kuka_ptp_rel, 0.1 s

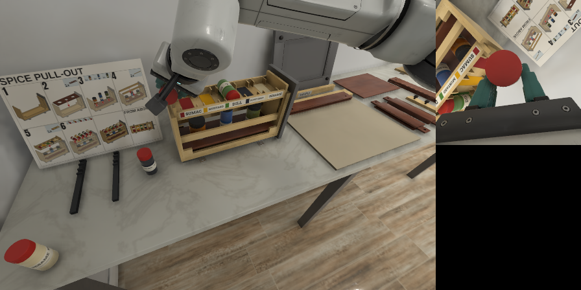R joints 40 96 -80 105 -121 68 -77, 923 137 295, 74 18 -65, 28 79 55, 41. Torso joints 380. Base. Head -20 46. Camera 518 168 502, 65 -24 -72, -34 -94 0

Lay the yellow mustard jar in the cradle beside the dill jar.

PTP_REL {A1 1.48, A2 1.15, A3 -1.77, A4 -1.39, A5 -0.51, A6 -2.40, A7 -6.74}
GRIP(31.3)
